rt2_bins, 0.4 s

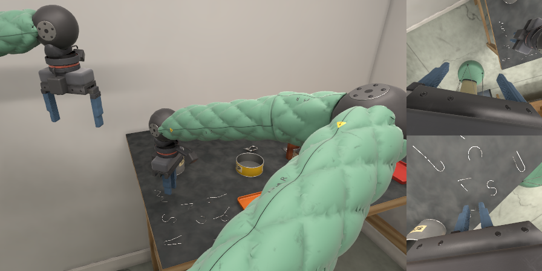R 746 -104 73, 0 -1 -100, -99 10 0, 22. L 637 80 329, 0 0 -100, 0 -100 0, 110. Camera 83 -378 631, 85 22 -47, 25 -97 -1

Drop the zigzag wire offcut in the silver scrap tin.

0 130 142 103 129 128 100 205 128 129 128 128 128 128 0
